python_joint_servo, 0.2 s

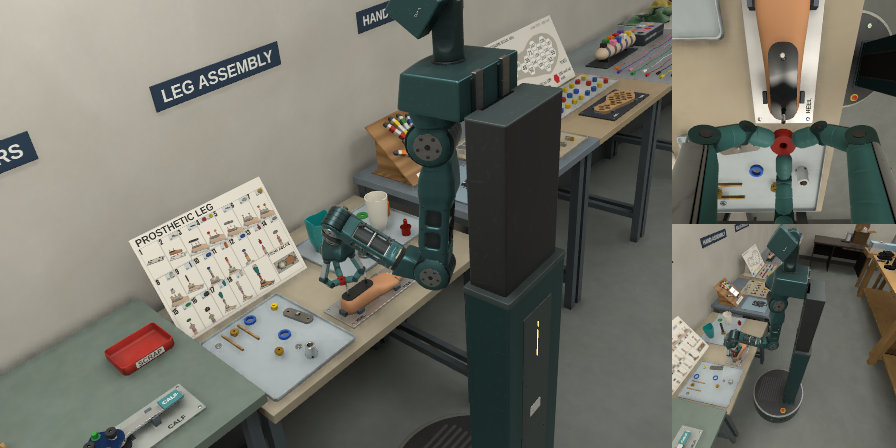R joints -24 -3 125 -32 -95 -135, 376 67 114, 0 0 -100, -85 52 0, 22, tips 0 -21 135, 16 10 135, -16 9 135. Torso joints 685. Base. Camera -703 992 1119, 65 -57 -50, -71 -69 -14
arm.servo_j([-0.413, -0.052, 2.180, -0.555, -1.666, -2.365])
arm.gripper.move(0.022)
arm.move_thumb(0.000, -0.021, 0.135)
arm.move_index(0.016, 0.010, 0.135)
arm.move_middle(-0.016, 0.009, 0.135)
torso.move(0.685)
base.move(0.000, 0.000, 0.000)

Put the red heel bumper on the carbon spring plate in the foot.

arm.servo_j([-0.402, -0.057, 2.181, -0.550, -1.658, -2.371])
arm.gripper.move(0.007)
arm.move_thumb(0.000, -0.016, 0.133)
arm.move_index(0.010, 0.006, 0.131)
arm.move_middle(-0.010, 0.006, 0.131)
base.move(0.000, 0.000, 0.001)
